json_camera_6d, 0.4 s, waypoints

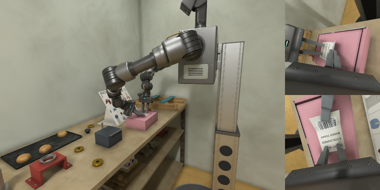R 20 135 1191, -8 100 -3, -89 -6 46, 26. L -26 139 1111, 71 48 52, -27 86 -42, 0. Base. Camera 440, -3 -98 -18
{"right": {"position": [0.020, 0.135, 1.191], "rotation": [-0.454, -0.063, -0.889, -0.887, -0.061, 0.457], "gripper": 0.026}, "left": {"position": [-0.026, 0.139, 1.111], "rotation": [0.650, -0.160, -0.743, -0.273, 0.863, -0.424], "gripper": 0.000}, "base": [0.000, 0.000, 0.000]}

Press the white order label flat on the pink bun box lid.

{"right": {"position": [0.019, 0.133, 1.189], "rotation": [-0.455, -0.062, -0.888, -0.887, -0.057, 0.458], "gripper": 0.026}, "left": {"position": [-0.026, 0.140, 1.111], "rotation": [0.648, -0.162, -0.744, -0.272, 0.863, -0.425], "gripper": 0.000}, "base": [0.000, 0.000, 0.000]}
